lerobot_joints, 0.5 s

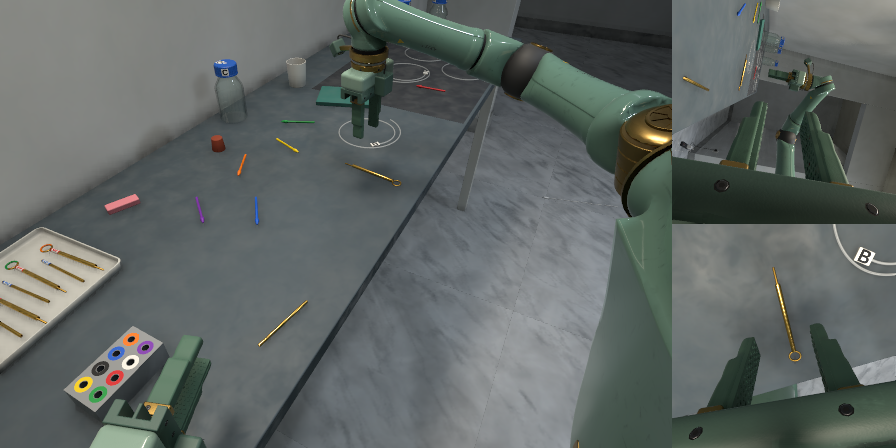R joints 89 71 -55 85 135 -139 -94, 519 -509 108, -1 -1 -100, -38 -92 1, 45. L joints 69 38 -55 86 -50 57 -6, 599 55 127, 8 -100 0, 1 0 100, 30. Torso joints 177. Camera 403 254 517, 17 -74 -66, -97 -23 0
{"right_j1.pos": 89.2, "right_j2.pos": 71.3, "right_j3.pos": -55.2, "right_j4.pos": 84.7, "right_j5.pos": 135.2, "right_j6.pos": -138.7, "right_j7.pos": -93.9, "right_grip.pos": 41, "left_j1.pos": 69.2, "left_j2.pos": 38.3, "left_j3.pos": -55.2, "left_j4.pos": 86.0, "left_j5.pos": -50.0, "left_j6.pos": 57.0, "left_j7.pos": -6.2, "left_grip.pos": 28, "t1.pos": 177.2}

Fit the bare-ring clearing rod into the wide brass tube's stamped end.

{"right_j1.pos": 90.6, "right_j2.pos": 70.9, "right_j3.pos": -55.7, "right_j4.pos": 84.1, "right_j5.pos": 136.5, "right_j6.pos": -140.5, "right_j7.pos": -92.7, "right_grip.pos": 41, "left_j1.pos": 69.2, "left_j2.pos": 38.3, "left_j3.pos": -55.2, "left_j4.pos": 86.1, "left_j5.pos": -50.0, "left_j6.pos": 57.0, "left_j7.pos": -6.2, "left_grip.pos": 28, "t1.pos": 177.1}
